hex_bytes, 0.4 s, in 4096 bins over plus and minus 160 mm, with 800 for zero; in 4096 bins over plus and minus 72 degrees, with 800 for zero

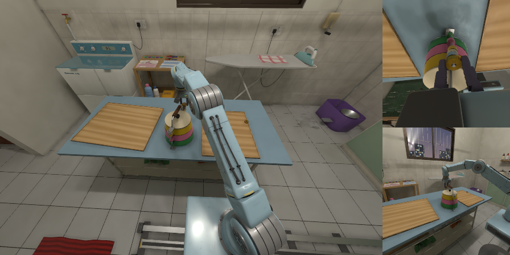R -57 490 651, -1 100 0, 100 1 -1, 26. Base. Camera 675, 0 74 67, 100 0 0

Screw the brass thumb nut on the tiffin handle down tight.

87D839802801808D39C51800800800
